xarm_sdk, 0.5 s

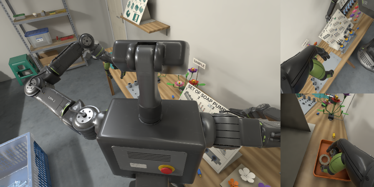R 410 -427 40, -15 36 -92, 92 39 0, 31, tips 15 15 124, 15 78 126, 7 44 74, -10 39 64, -22 39 59. L 379 219 406, 0 0 -100, -16 99 0, 41, tips 15 -19 124, 23 -75 126, 7 -75 126, -10 -41 66, -21 -39 59. Base. Camera -269 -43 849, 75 16 -65, 14 -99 -9
right.set_servo_cartesian([409.6, -427.1, 39.8, -179.9, -22.9, 112.8])
right.set_gripper_position(278)
right.move_thumb(15.1, 14.9, 124.1)
right.move_index(15.1, 78.4, 125.6)
right.move_middle(6.5, 44.1, 73.5)
right.move_ring(-9.9, 39.5, 64.0)
right.move_little(-21.5, 38.9, 58.7)
left.set_servo_cartesian([379.4, 219.0, 405.7, -179.9, -0.2, -170.5])
left.set_gripper_position(362)
left.move_thumb(15.1, -19.1, 124.3)
left.move_index(23.3, -74.8, 125.6)
left.move_middle(6.7, -75.3, 125.6)
left.move_ring(-9.8, -40.7, 66.3)
left.move_little(-21.4, -39.4, 59.4)
base.move(0.0, 0.0, 0.0)

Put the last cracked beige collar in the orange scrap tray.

right.set_servo_cartesian([410.7, -428.0, 138.3, -179.9, -22.9, 112.8])
right.set_gripper_position(422)
right.move_thumb(15.1, 4.0, 124.1)
right.move_index(15.1, 89.4, 125.6)
right.move_middle(6.5, 44.1, 73.7)
right.move_ring(-9.9, 40.4, 66.0)
right.move_little(-21.0, 38.9, 58.4)
left.set_servo_cartesian([379.1, 219.3, 405.8, -179.8, -0.2, -170.5])
left.set_gripper_position(361)
left.move_thumb(15.1, -19.2, 124.3)
left.move_index(23.6, -75.1, 125.6)
left.move_middle(6.7, -75.1, 125.5)
left.move_ring(-9.8, -40.7, 65.8)
left.move_little(-21.2, -39.4, 59.1)
base.move(0.1, 0.0, 0.0)
